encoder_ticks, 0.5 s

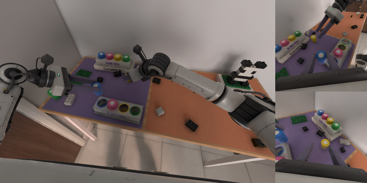R joints 61 15 -70 91 -138 61 28, 579 89 92, 51 48 -71, 69 -73 0, 68. L joints 6 42 9 117 -100 80 -36, 467 243 114, 44 -63 -64, -82 -57 0, 45. Torso joints 300. Base. Camera 145 7 503, 62 6 -78, 10 -100 0
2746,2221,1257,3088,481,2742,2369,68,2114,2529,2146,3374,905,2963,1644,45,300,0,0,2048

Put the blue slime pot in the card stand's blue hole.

2751,2209,1262,3036,476,2728,2366,68,2059,2534,2155,3415,971,2989,1565,39,300,0,0,2048
